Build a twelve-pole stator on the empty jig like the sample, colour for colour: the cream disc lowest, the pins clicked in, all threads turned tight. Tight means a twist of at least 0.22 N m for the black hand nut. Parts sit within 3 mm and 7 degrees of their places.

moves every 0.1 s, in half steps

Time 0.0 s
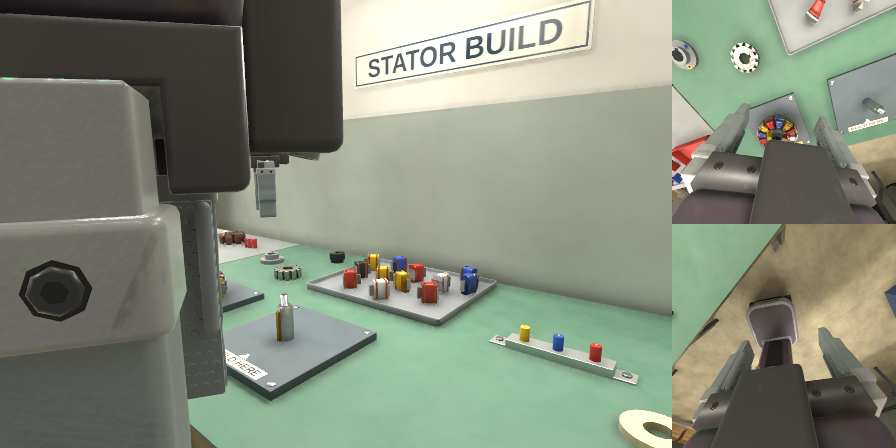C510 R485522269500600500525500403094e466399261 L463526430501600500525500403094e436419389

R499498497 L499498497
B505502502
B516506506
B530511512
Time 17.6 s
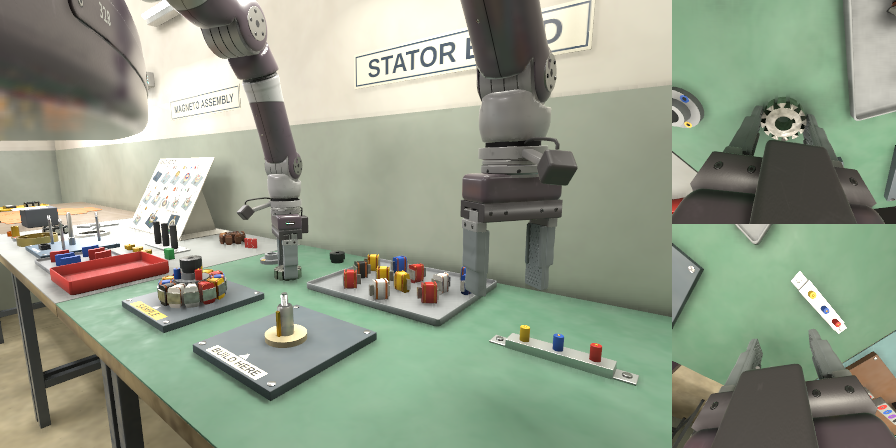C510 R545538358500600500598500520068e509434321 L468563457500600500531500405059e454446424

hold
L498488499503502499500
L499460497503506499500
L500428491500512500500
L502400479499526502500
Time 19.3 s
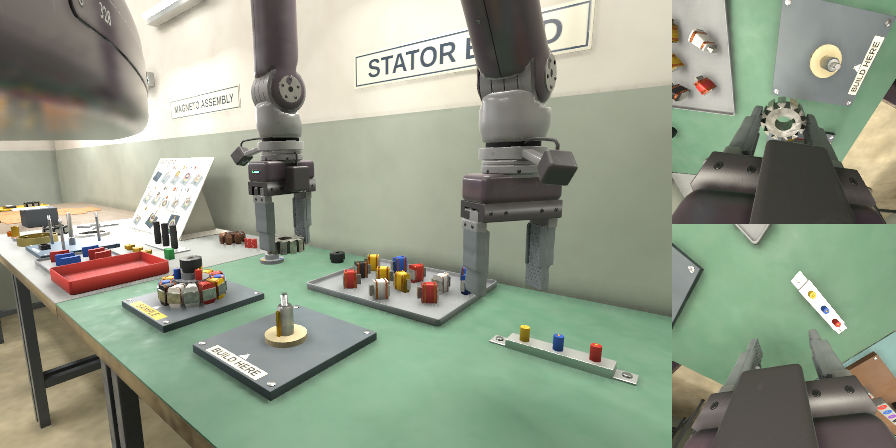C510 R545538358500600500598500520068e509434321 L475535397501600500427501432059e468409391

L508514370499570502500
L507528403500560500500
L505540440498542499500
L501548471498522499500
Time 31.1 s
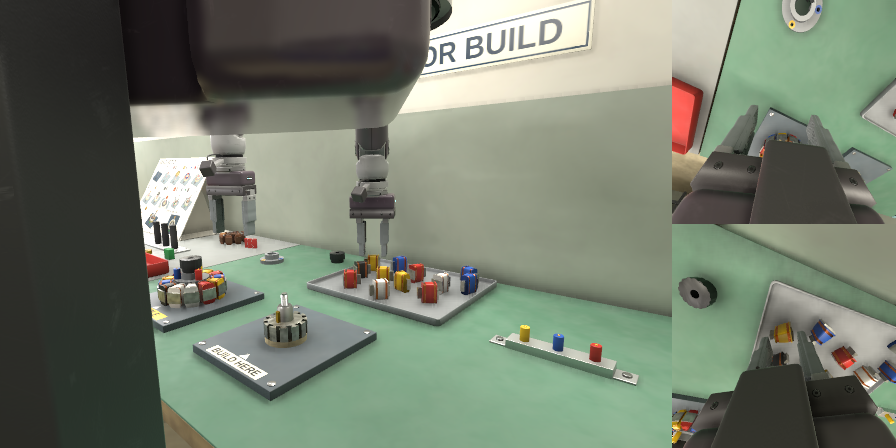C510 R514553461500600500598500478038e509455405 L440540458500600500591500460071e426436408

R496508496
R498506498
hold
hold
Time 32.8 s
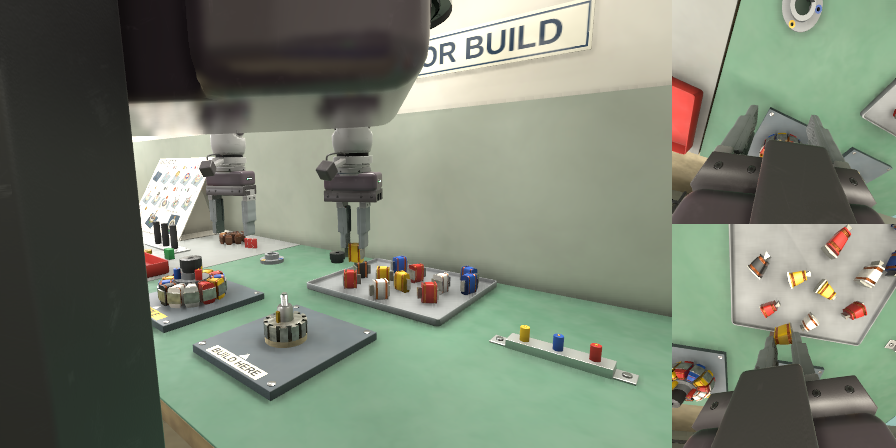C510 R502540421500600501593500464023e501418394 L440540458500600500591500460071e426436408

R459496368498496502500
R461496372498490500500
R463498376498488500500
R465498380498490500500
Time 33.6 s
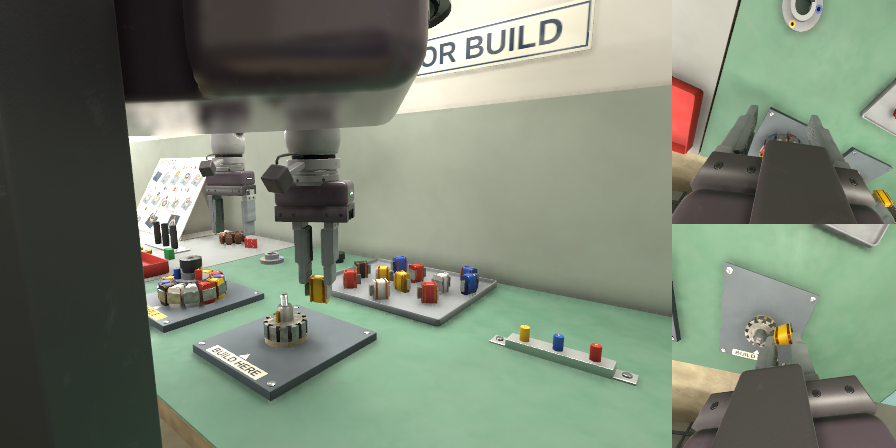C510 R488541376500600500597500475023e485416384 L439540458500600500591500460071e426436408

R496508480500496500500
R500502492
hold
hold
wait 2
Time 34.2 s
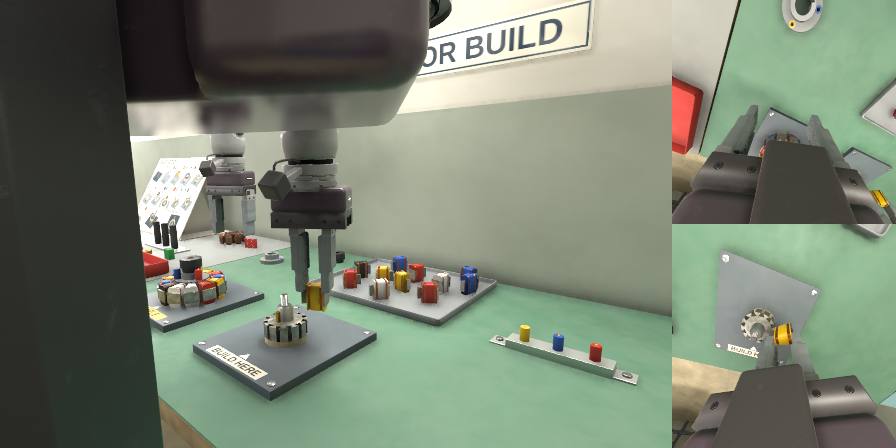C510 R487543373500600500598500478023e483418384 L440540458500600500591500460071e426436408

hold
R500500500
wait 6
R500500496
R498504496
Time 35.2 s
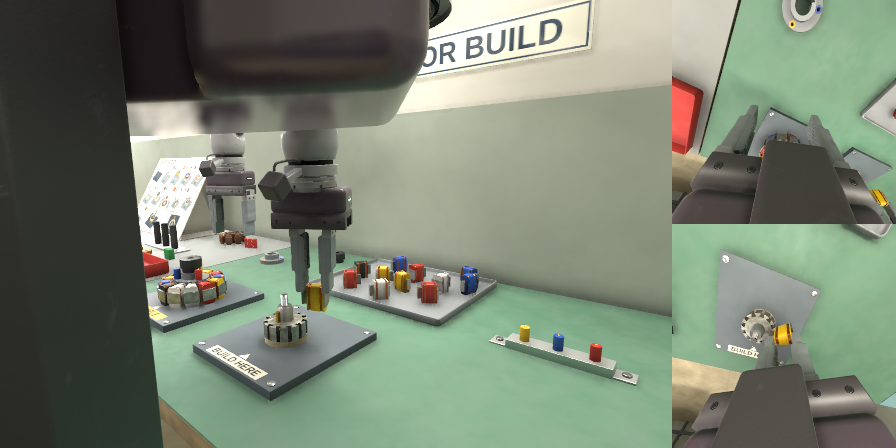C510 R487543373500600500598500478023e483418384 L440540458500600500591500460071e426436408

R498508496
R500510496
R500510498
R500510498
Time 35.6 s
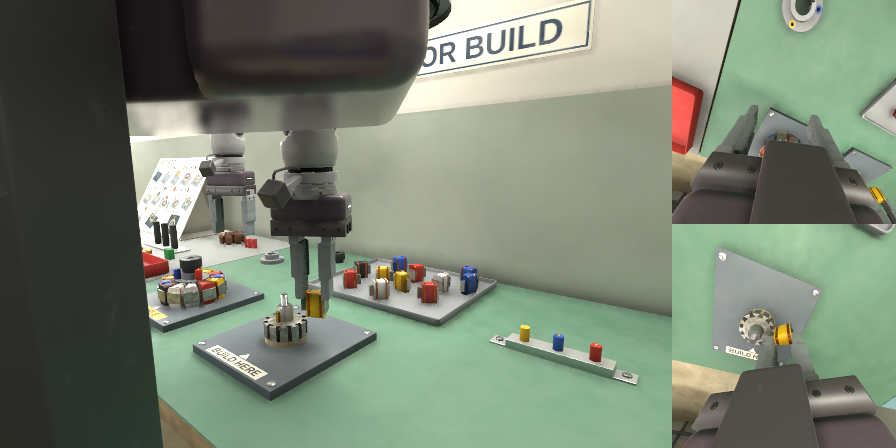C510 R487546372500600500598500478023e483421385 L440540458500600500591500460071e426436408

R500510498
R500510498
R500510498
R500508498
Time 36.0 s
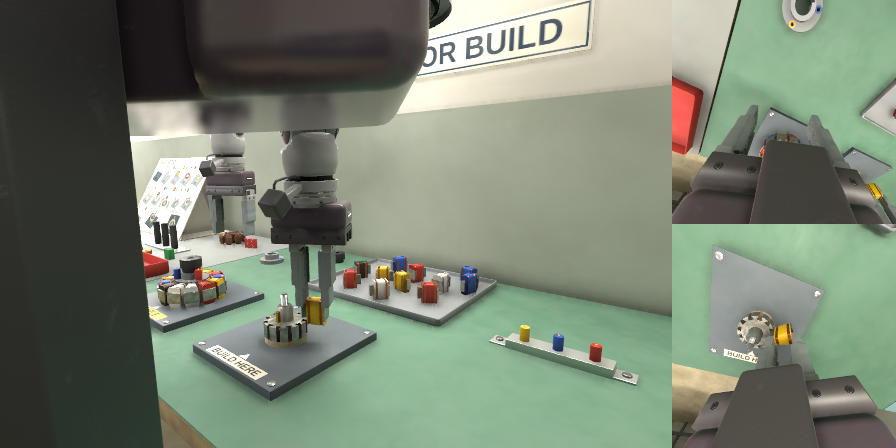C510 R487548372500600500598500478023e482423386 L440540458500600500591500460071e426436408

R500508498
R500510498
R500510498
R500498498
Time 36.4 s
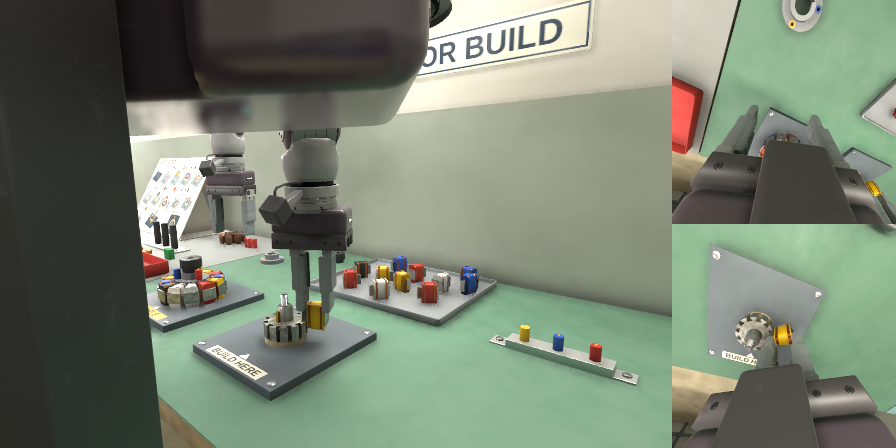C510 R487549372500600500597500478023e483425386 L440540458500600500591500460071e426436408

hold
hold
hold
hold
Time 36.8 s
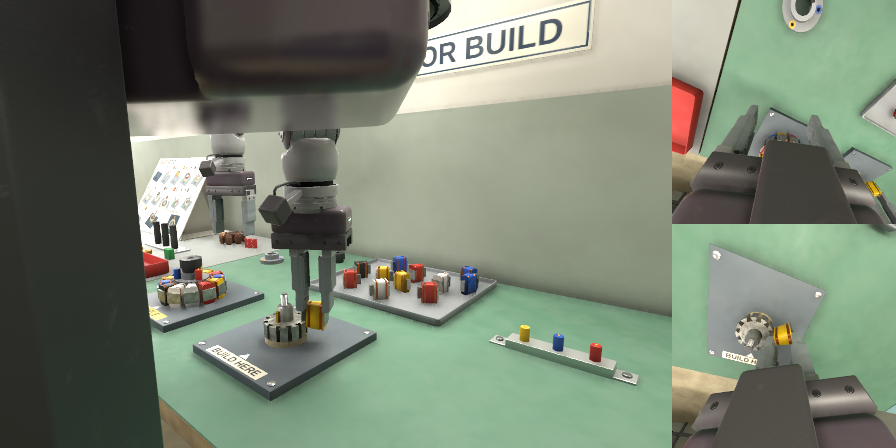C510 R487549372500600500598500478023e482425386 L440540458500600500591500460071e426436408

hold
hold
R500496500
hold
R500502498
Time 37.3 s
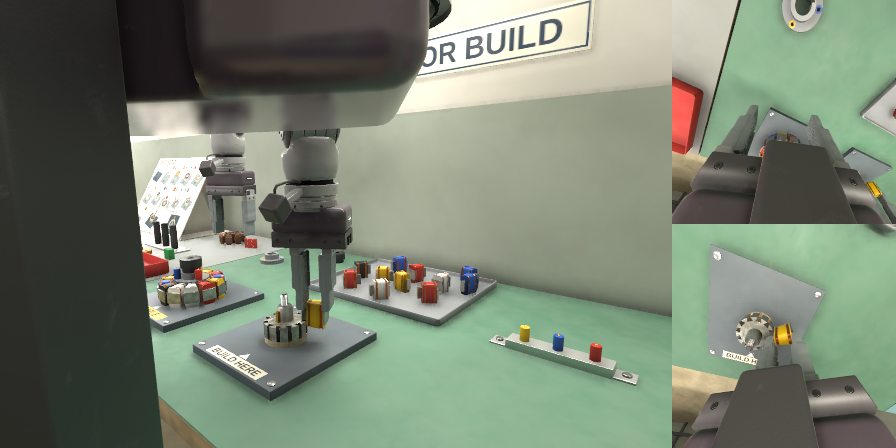C510 R487549372500600500598500478023e483424386 L440540458500600500591500460071e426436408

R500506498
R500508498
R500510496
R500510494
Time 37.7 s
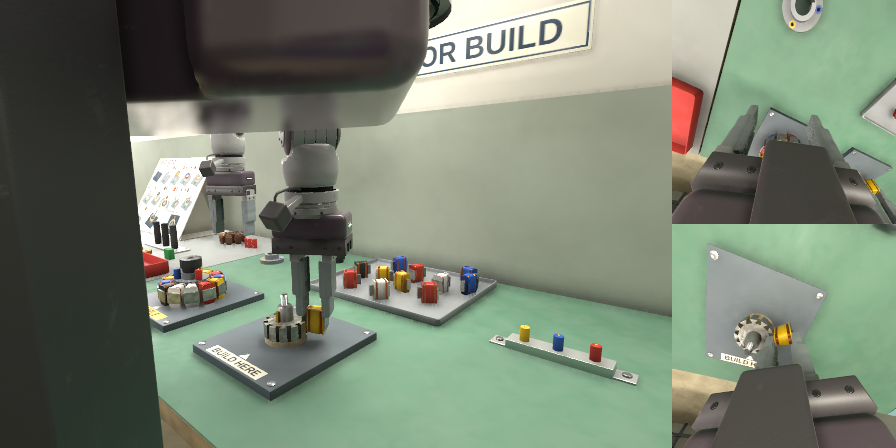C510 R487551372500600500597500478023e482426387 L440540458500600500591500460071e426436408

R500510496
R500510496
R500506496
hold
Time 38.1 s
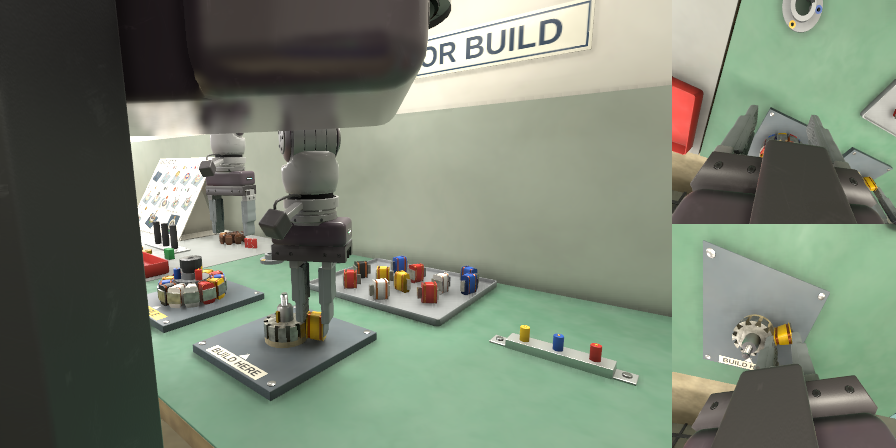C510 R487553372500600500597500478023e482429387 L440540458500600500591500460071e426436408

hold
R500500496500500500510
R500500496500500500508
hold
R500498500
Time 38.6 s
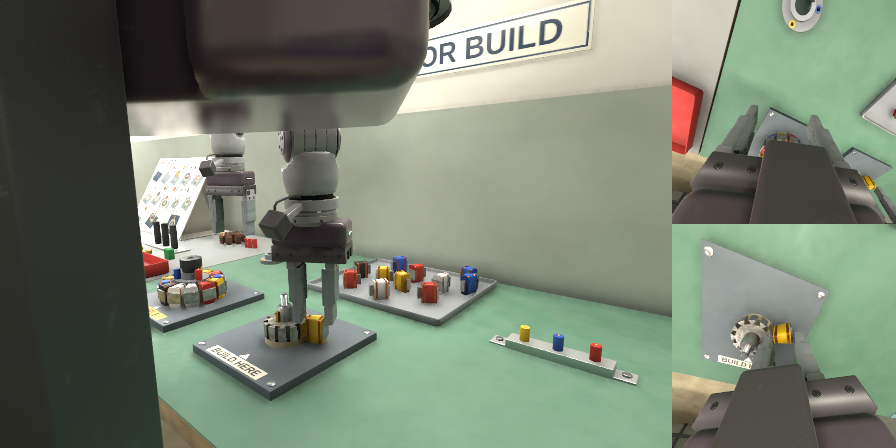C510 R487553372500600500597500478031e482429387 L440540458500600500591500460071e426436408

R500490502
R502474504500502500500
R516470520
R535478550500502500500
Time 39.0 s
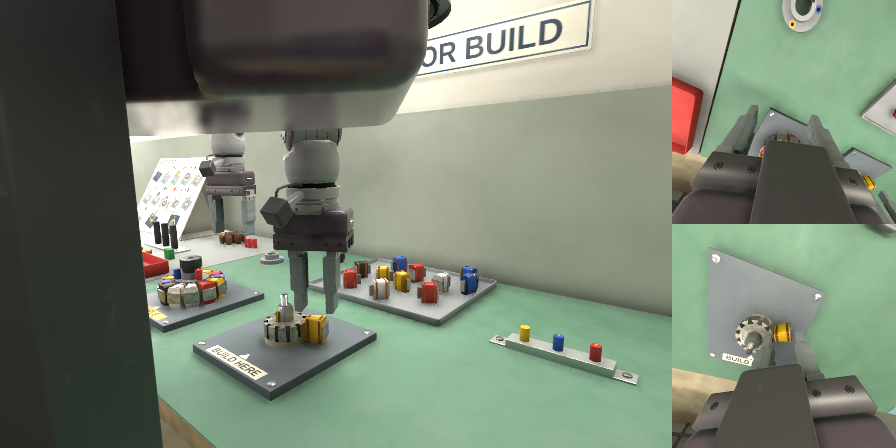C510 R488549374500600500597500477031e485424387 L439540458500600500591500460071e426436408

R553488581500494500500
R567496603500482500500
R569500605500484498503
R561500593500500498500
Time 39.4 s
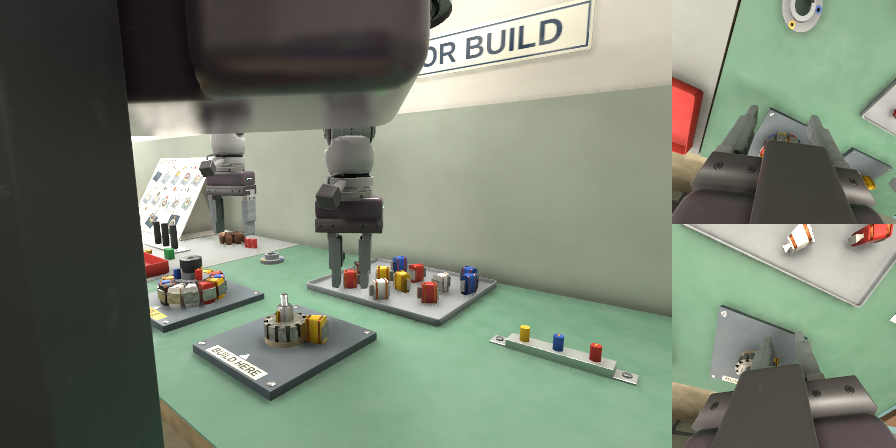C510 R500548391499600500599501484031e501421391 L440540458500600500591500460071e426436408

R551498583500512500500
R543498570500504500500
R537500556502492500500
R537500550502484498500
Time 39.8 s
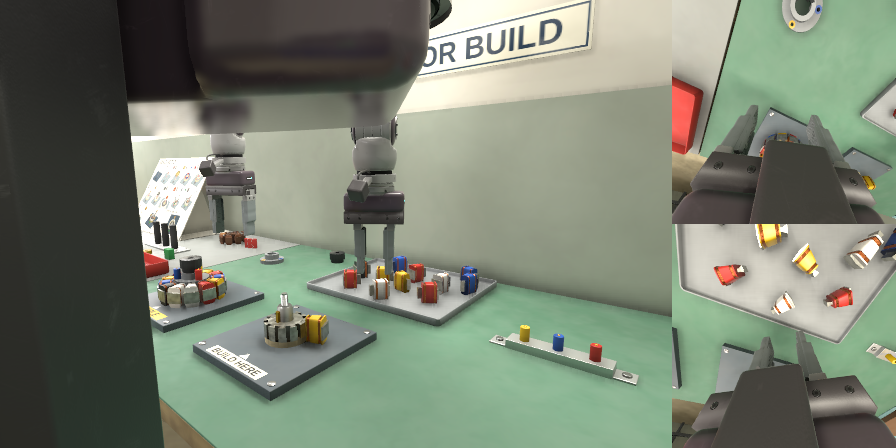C510 R512548409499600500599501483034e510423393 L440540458500600500591500460071e426436408

R539500554502478498503
R549500573500466500500
R557500587500454500500
R561500593502448500500
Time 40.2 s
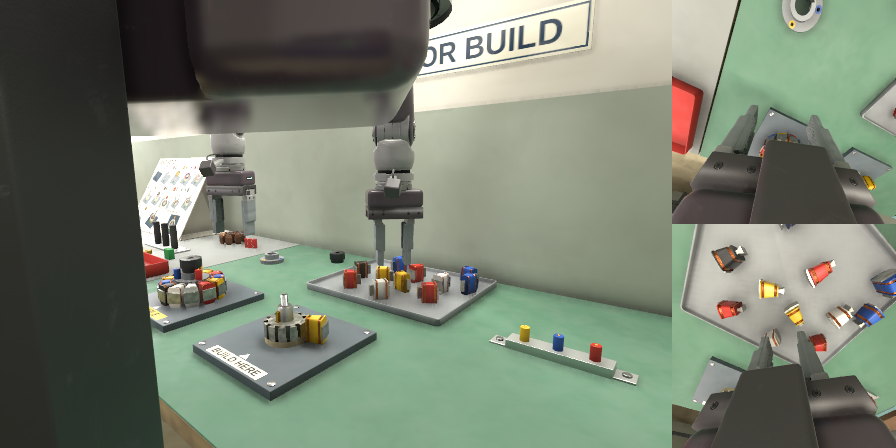C510 R522548424499600499600501507037e516428396 L440540458500600500591500460071e426436408

R559502589502448498500
R549508573502458498500
R537514554502470498500
R522520532502484498500
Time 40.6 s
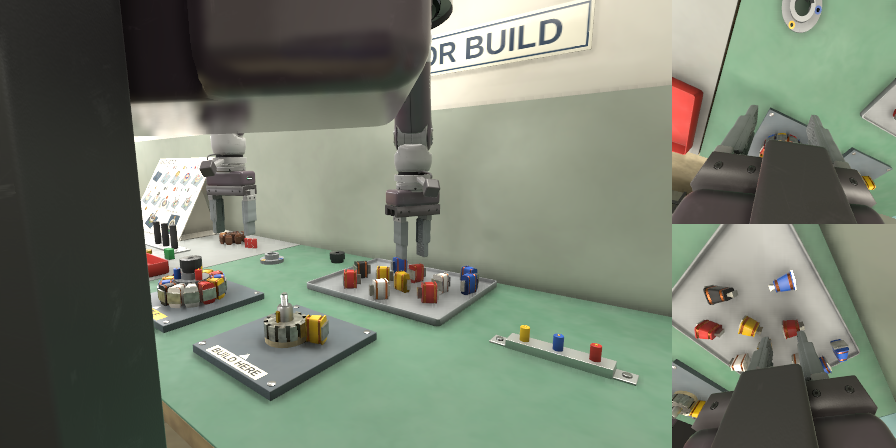C510 R533550440499600500593501538037e521438399 L440540458500600500591500460071e426436408

R508520514
R500512504
hold
R498498498500500500500
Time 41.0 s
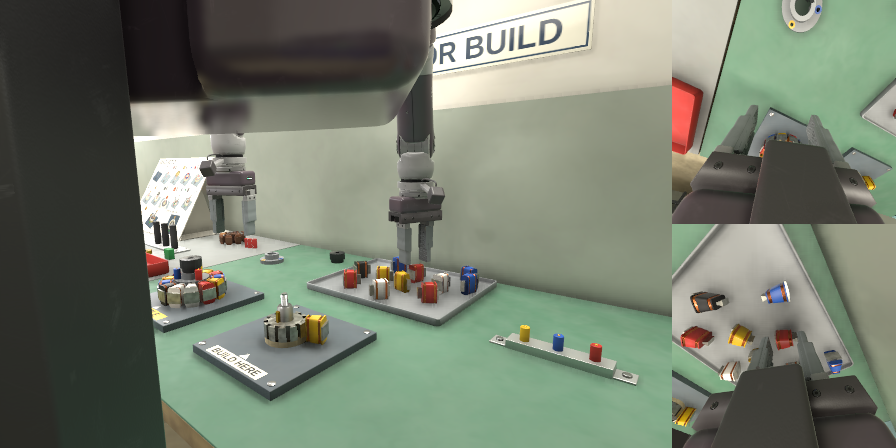C510 R534553443500600500592500540037e522442400 L440540458500600500591500460071e426436408

hold
hold
hold
R498502498
R498506500
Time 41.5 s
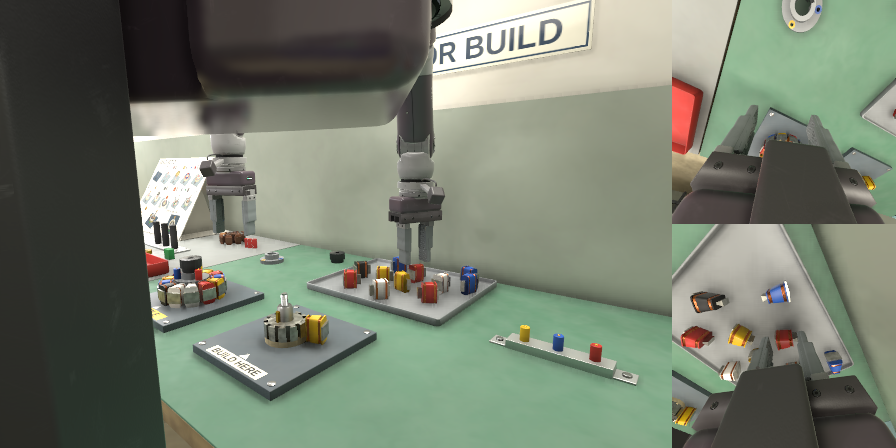C510 R534553443500600500592500540037e522442400 L440540458500600500591500460071e426436408

R500508500
R500508500
R498506498
hold
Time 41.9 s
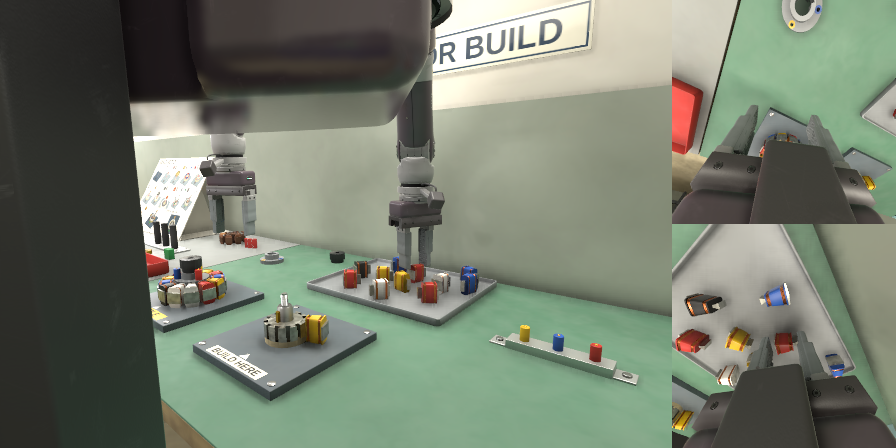C510 R534555443500600500592500540037e522444400 L440540458500600500591500460071e426436408

hold
hold
hold
R500498498500502500477
hold
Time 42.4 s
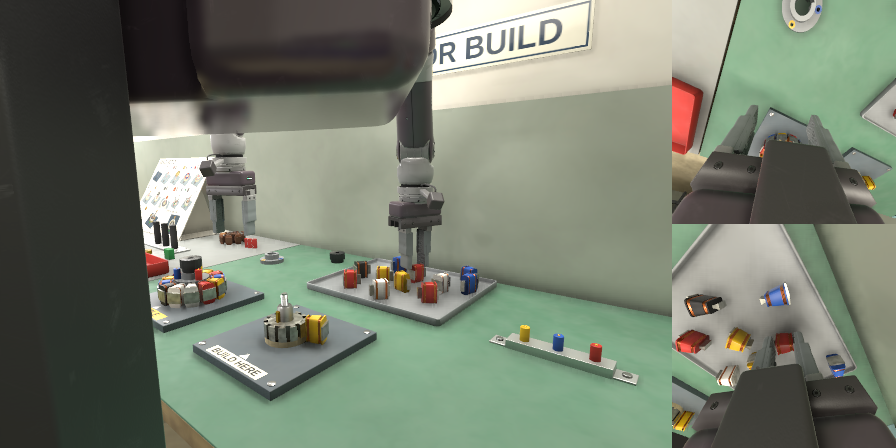C510 R534555443500600500592500539023e522445400 L440540458500600500591500460071e426436408

hold
hold
hold
R496482496500496500500
R494460492500494500500
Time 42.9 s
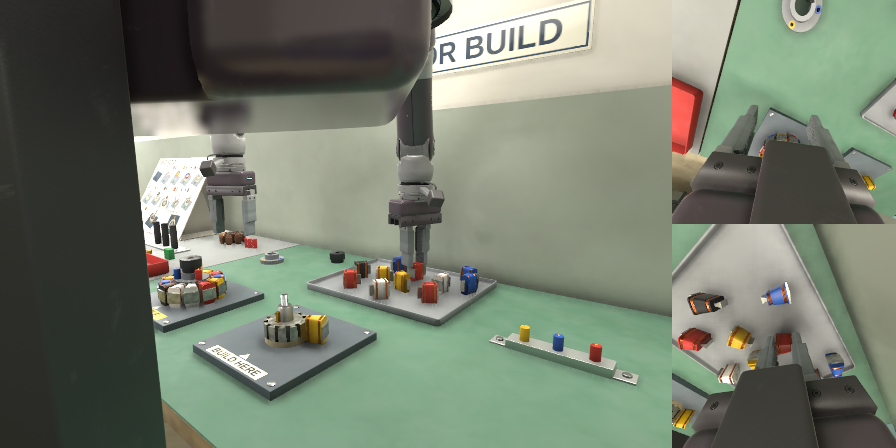C510 R534553443500600500591500541023e522443400 L440540458500600500591500460071e426436408

R486446478500482500500
R474446462500468500500
R459456440500452500500
R447468419500438500500
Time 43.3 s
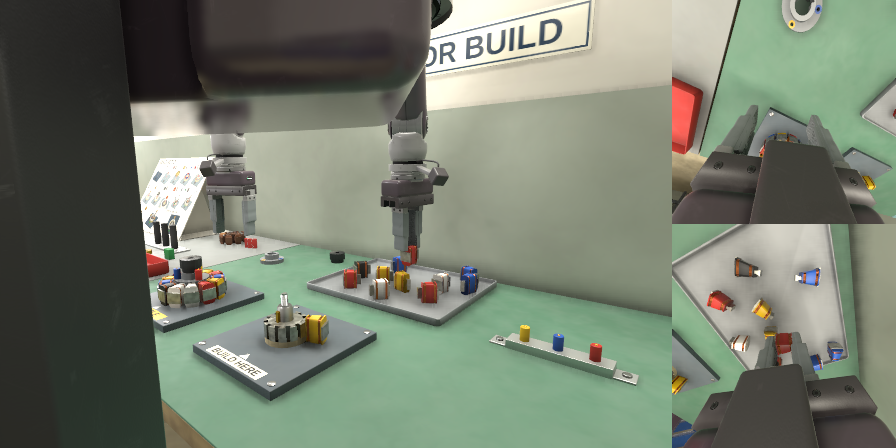C510 R528543433500600501577499564023e519429397 L440540458500600500591500460071e426436408

R439482407498430500500
R433492401498424500500
R431496399498424500500
R433496399498428500500
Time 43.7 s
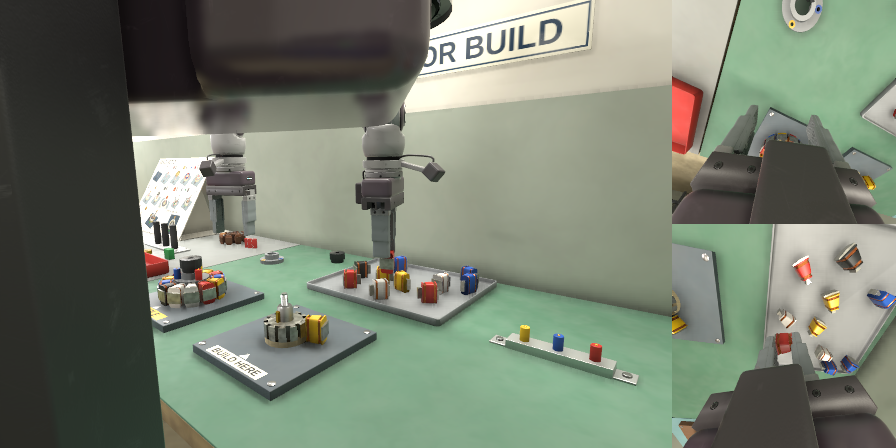C510 R514542413501600501533499594023e511419393 L440540458500600500591500460071e426436408

R433498395498442502500
R429498391498458502500
R425498387500448500500
R421496383500420500500
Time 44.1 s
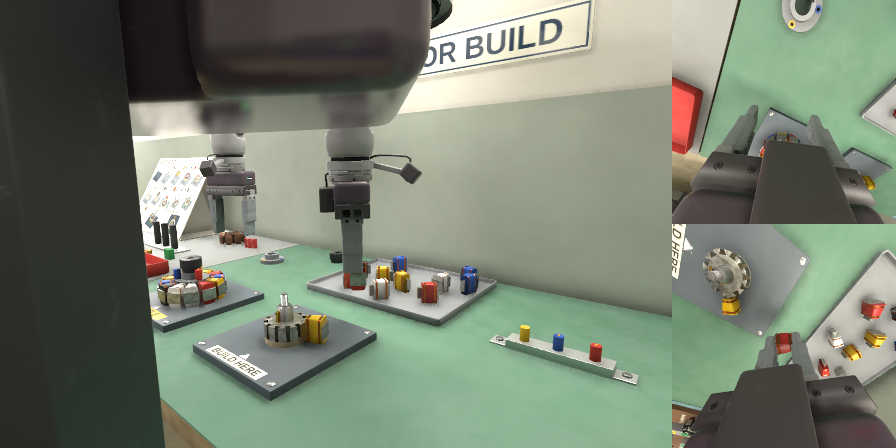C510 R498542390501600501492499600023e500416388 L440540458500600500591500460071e426436408

R423498385498400502500
R431500395498394502500
R447502415498412502500
R465506442498444502500
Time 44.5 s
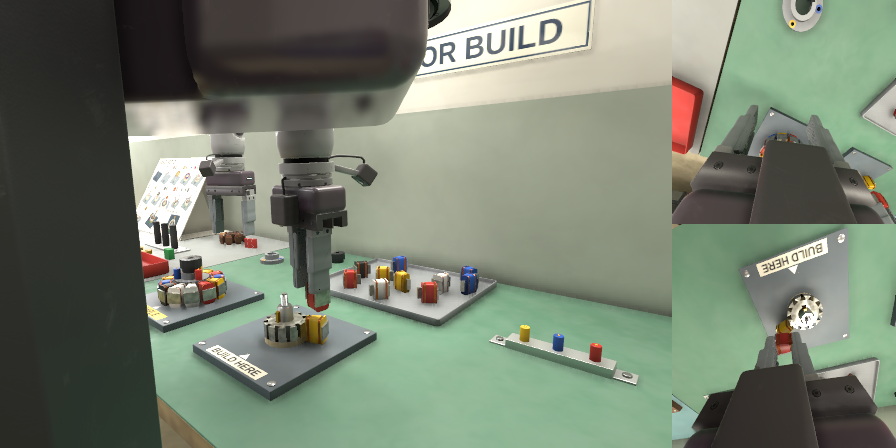C510 R485542371501600500432500573023e482417382 L439540458500600500591500460071e426436408

R480506466500472502500
hold
hold
hold
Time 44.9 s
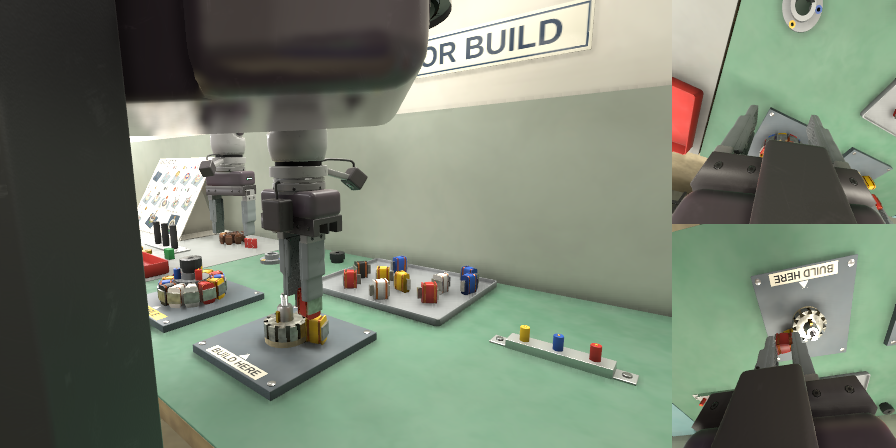C510 R484543368500600500426500568023e478418381 L440540458500600500591500460071e426436408

hold
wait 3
R498498498500504500500
R494500494500514500500
R494504494500516500500
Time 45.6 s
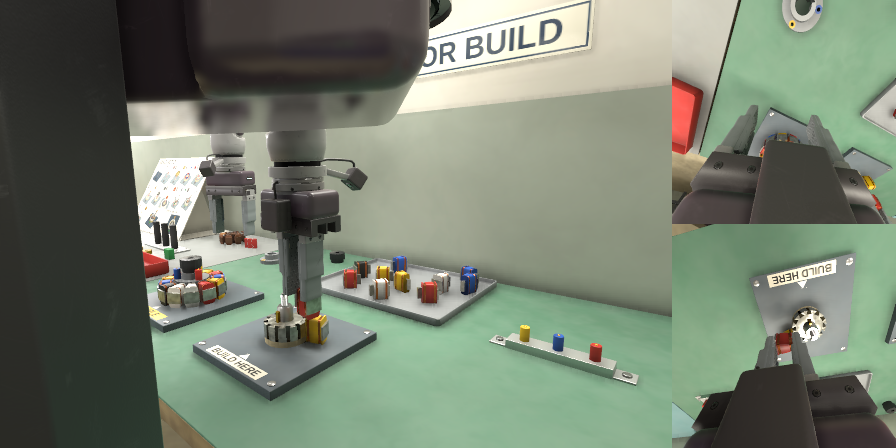C510 R483543368500600500430500571023e477419380 L440540458500600500591500460071e426436408

R496506496
R500508498
R502510498
R502510498
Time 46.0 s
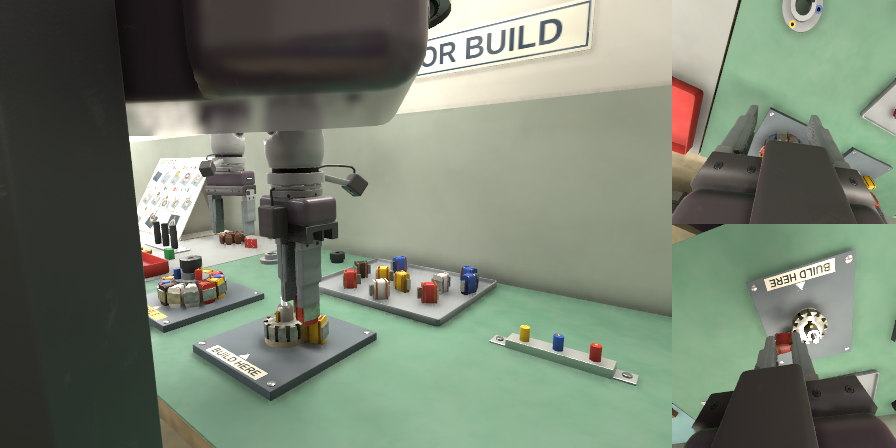C510 R483546367500600500432500574023e477421381 L440540458500600500591500460071e426436408

R500510498
R498510498
R500510496
R500510496
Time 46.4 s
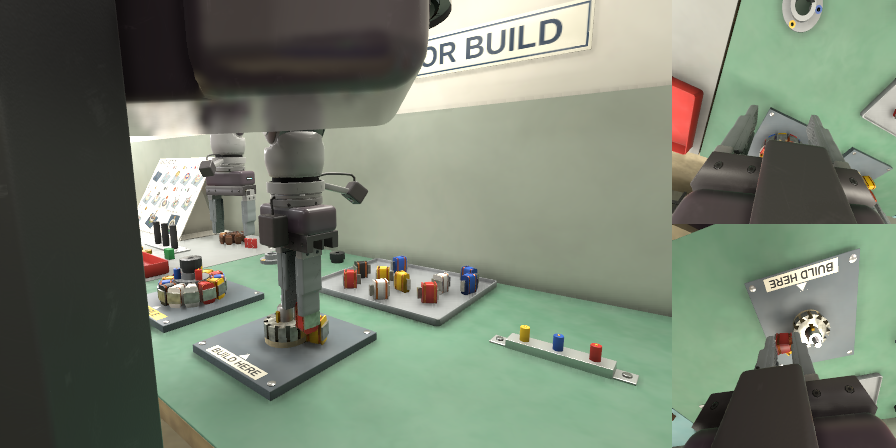C510 R483548367500600500432500574023e476424382 L440540458500600500591500460071e426436408

R500510498
R500510500
R500510498
R500508500
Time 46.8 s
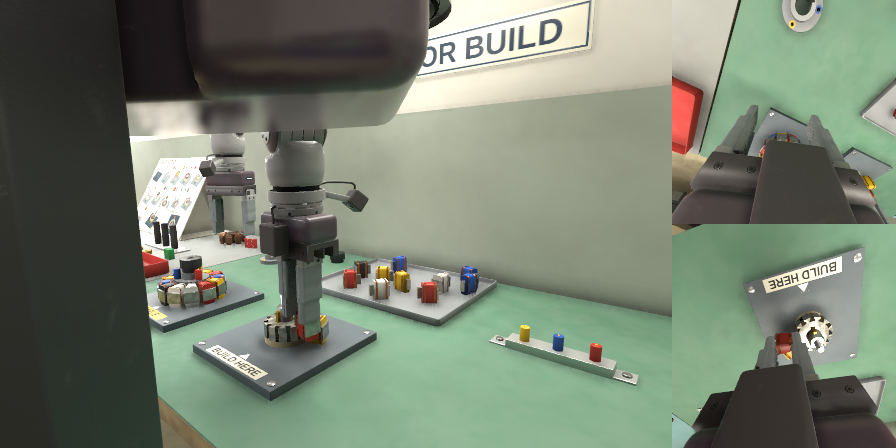C510 R483550367500600500432500574023e476426382 L440540458500600500591500460071e426436408

R500508500
R502510498
R502510498
R502508498
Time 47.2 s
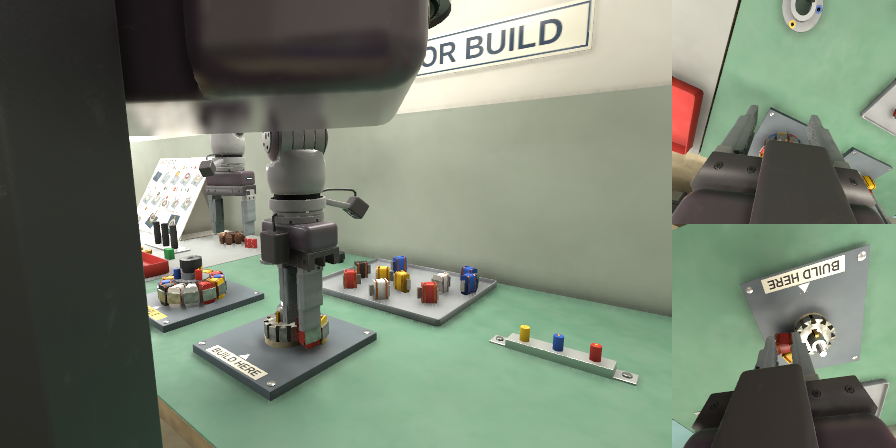C510 R483553368500600500432500574023e476429383 L439540458500600500591500460071e426436408

hold
R500500498
hold
hold
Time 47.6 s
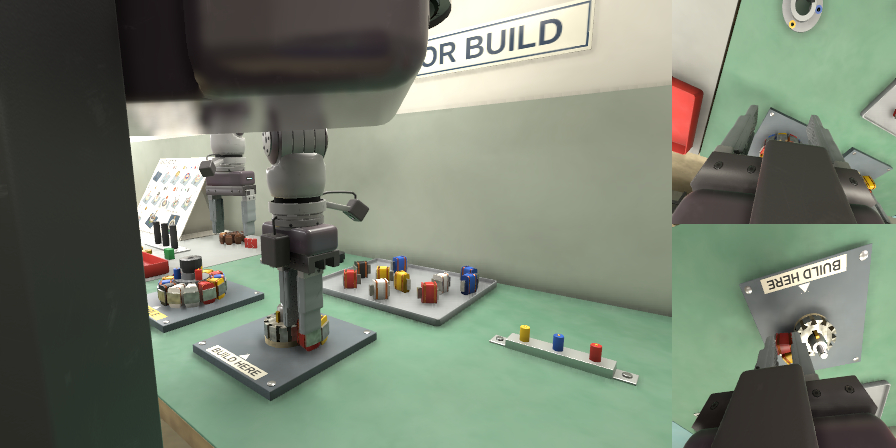C510 R483554368500600500432500574023e476430383 L440540458500600500591500460071e426436408

R500500498
R500502500500500500510
R500502500500500500508
hold
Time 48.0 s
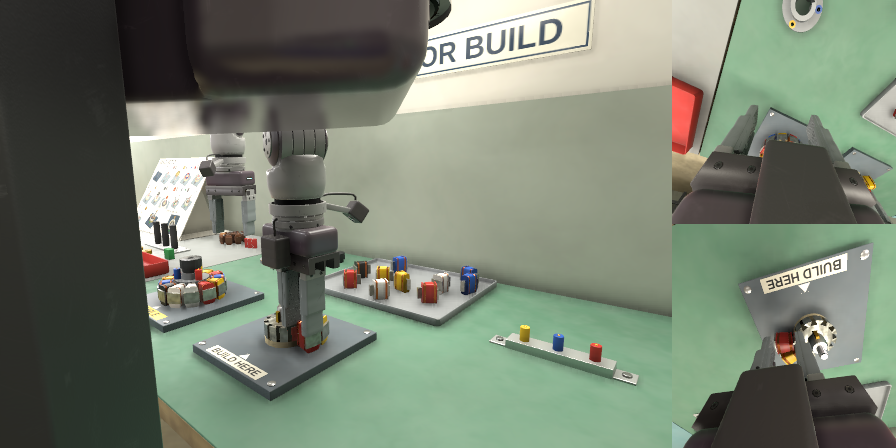C510 R483554368500600500432500574031e476430383 L440540458500600500591500460071e426436408

hold
R500496498
R502482500
R508468504500506500500
R530468522500530500500
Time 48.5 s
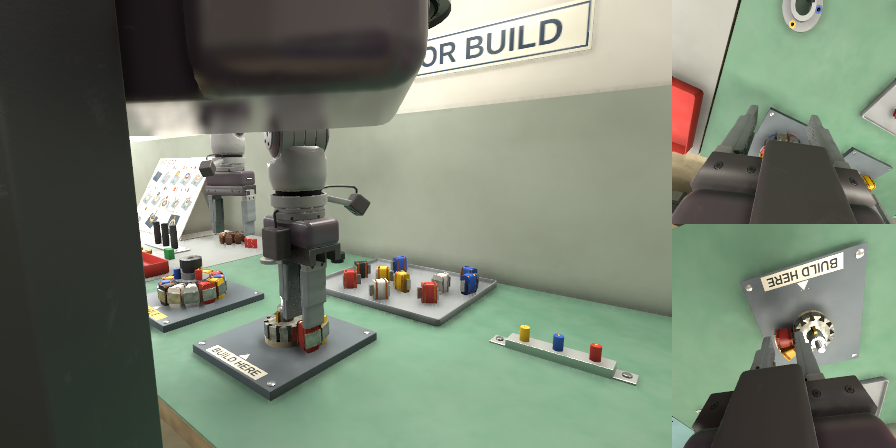C510 R484551368500600500433500575031e477426383 L439540458500600500591500460071e426436408

R556480545500556500500
R581490565500580500500
R599498577500594500503
R605500581500592498500
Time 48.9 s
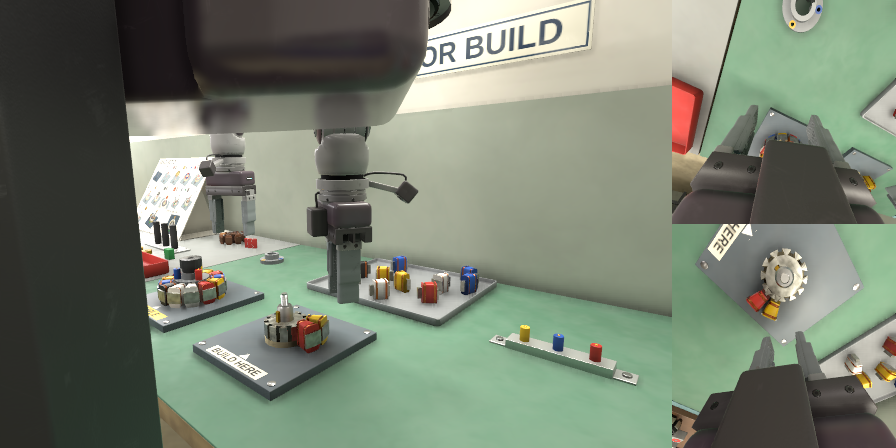C510 R500548381499600500481500598034e500422388 L440540458500600500591500460071e426436408

R605500583500580498500
R601500581500562498500
R595500577500542498503
R583500569500534498500
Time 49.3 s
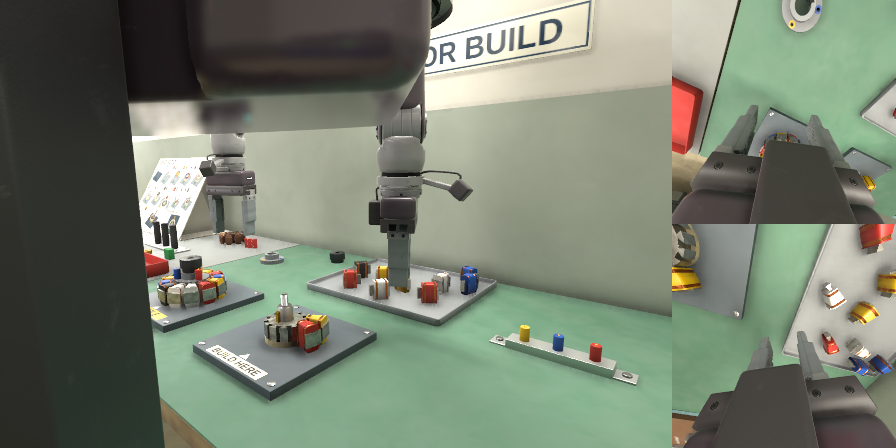C510 R522548398500600500527500596037e519422390 L440540458500600500591500460071e426436408

R571500559500532500500
R567498555502534500500
R575498559502540498500
R585500569500548498500
